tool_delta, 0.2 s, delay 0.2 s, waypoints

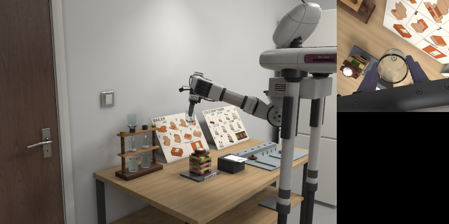R 131 330 1866, -20 98 0, 0 0 100, 55. Base. Camera 1419, 0 17 99, 100 1 0

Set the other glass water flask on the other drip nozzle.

R602473482500501501490 B500500500
